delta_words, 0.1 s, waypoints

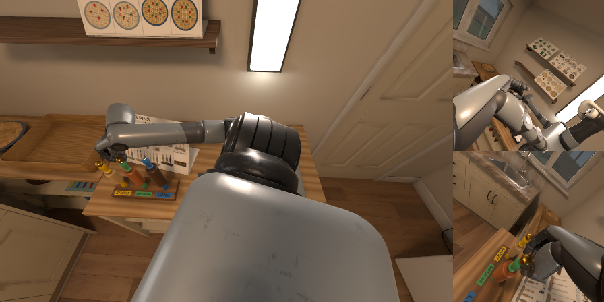R -416 527 348, 0 100 -1, -100 0 6, 20, tips 17 28 123, 25 65 124, 6 64 124, -14 43 56. L -206 0 -314, 55 24 80, 82 1 -57, 96, tips 17 13 122, 29 -106 123, 6 -107 125, -18 -107 121. Base. Head -71 54. Camera 835, 0 81 59, 100 0 0

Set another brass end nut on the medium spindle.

R down 5 near 1 cw 8 close 15t501511497i500494499m500495498r500500500 L down 1t500500500 B500500501 E501500
